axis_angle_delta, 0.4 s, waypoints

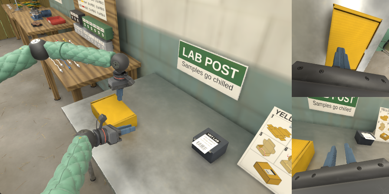R 876 -84 139, 97 17 -19, 23 -90 38, 24. L 893 150 144, -11 -2 -99, -97 -21 11, 0. Base. Camera 697 -721 787, 30 75 -59, 93 -38 -1

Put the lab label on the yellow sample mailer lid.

right position: 5.3 -4.8 0.3; rotation: -0.94 -0.30 0.16 18.0; gripper: 2.7
left position: 1.3 0.1 0.4; rotation: -0.22 0.97 -0.09 1.4; gripper: 0.0
